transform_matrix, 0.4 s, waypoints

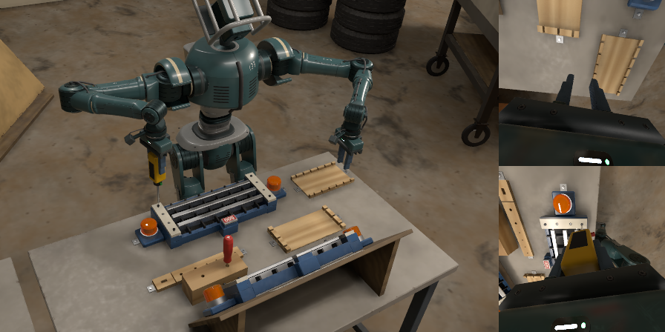R 255 -365 239, 0 -1 -100, -97 -23 0, 42. L 460 262 183, 0 0 -100, -99 10 0, 30. Base. Camera 1508 -858 1296, -65 44 -61, 52 85 7
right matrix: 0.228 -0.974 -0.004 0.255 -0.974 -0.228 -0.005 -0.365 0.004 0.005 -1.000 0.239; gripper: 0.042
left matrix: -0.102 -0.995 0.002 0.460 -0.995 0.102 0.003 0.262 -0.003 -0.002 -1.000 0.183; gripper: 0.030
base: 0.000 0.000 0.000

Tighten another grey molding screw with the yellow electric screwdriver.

right matrix: 0.227 -0.974 -0.003 0.254 -0.974 -0.227 -0.005 -0.365 0.004 0.004 -1.000 0.226; gripper: 0.032
left matrix: -0.102 -0.995 0.003 0.460 -0.995 0.102 0.003 0.262 -0.003 -0.002 -1.000 0.183
